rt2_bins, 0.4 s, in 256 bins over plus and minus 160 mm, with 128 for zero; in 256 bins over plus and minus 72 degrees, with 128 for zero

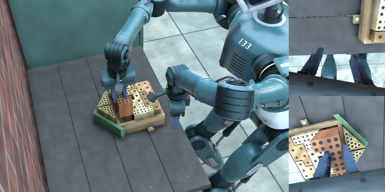R 525 23 150, 0 0 -100, 99 17 0, 24. L 346 119 118, 0 -1 -100, -10 -99 1, 56. Base. Camera 588 954 1147, -11 -68 -73, -99 16 0

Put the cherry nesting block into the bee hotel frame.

0 128 129 121 128 128 128 252 128 128 128 128 128 128 125 128 128 128
